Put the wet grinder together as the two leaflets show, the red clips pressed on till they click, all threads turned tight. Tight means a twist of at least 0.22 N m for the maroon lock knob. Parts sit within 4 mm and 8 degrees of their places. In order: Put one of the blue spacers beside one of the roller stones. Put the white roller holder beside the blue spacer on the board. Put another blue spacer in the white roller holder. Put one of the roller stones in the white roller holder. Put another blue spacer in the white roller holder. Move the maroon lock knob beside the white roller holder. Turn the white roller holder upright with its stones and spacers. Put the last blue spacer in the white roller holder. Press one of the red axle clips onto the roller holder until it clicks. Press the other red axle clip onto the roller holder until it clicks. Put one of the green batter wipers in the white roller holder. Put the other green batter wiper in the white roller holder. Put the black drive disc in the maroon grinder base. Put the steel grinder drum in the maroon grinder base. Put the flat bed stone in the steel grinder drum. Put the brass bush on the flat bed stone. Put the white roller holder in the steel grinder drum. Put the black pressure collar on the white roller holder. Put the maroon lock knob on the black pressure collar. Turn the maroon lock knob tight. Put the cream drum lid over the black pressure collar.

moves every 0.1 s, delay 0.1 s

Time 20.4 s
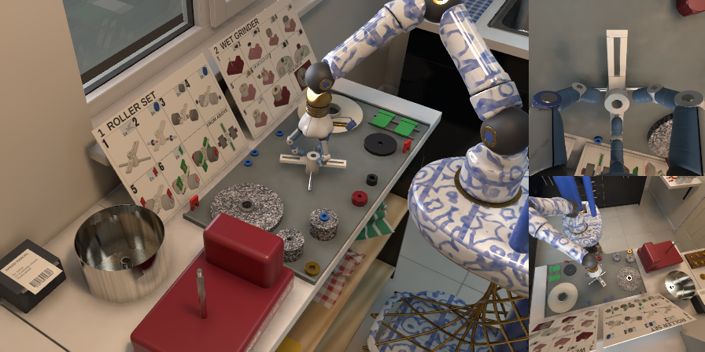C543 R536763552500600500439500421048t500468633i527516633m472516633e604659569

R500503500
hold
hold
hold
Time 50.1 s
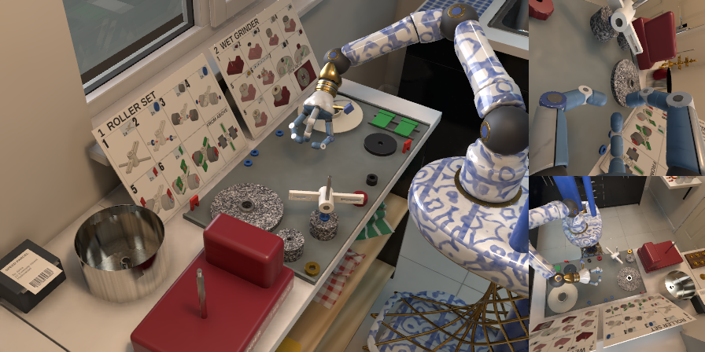C543 R529748549465558426413451502030t500475632i520511631m480511631e626682589

R489500532515514485500t500500501i501501501
R488501532515514484500
R488502532515514484500
R488505532515514485500e472482479
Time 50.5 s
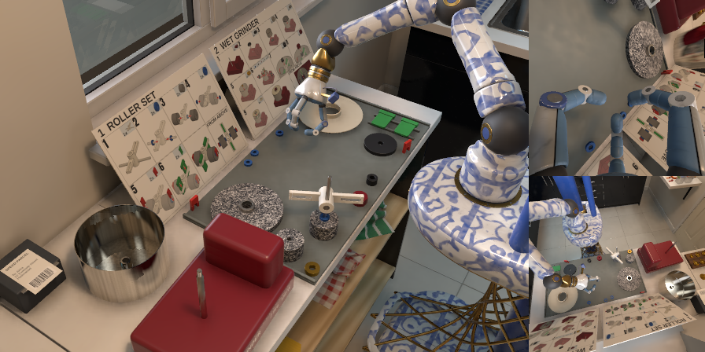C543 R524749563468579448406470513033t500475633i522512633m479512632e618667580

R488508532516514485500e470489480
R488510532516514484500
R488512532516514484500
R488515532516514484500
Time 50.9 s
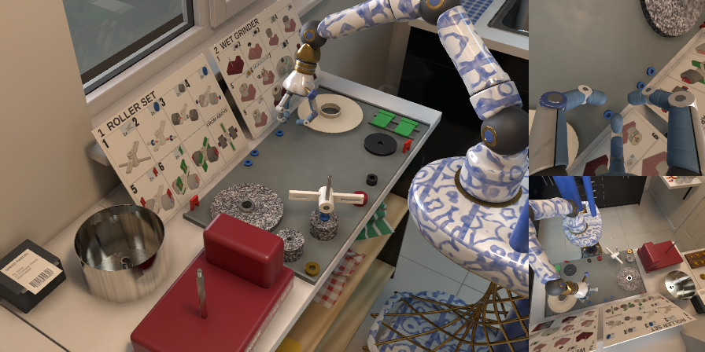C543 R518753580481595476405488530034t500475633i522513633m479512632e601662570

R488517531515514484500
R489520527514512486500
R492522522512510489500
R496520513507506493500
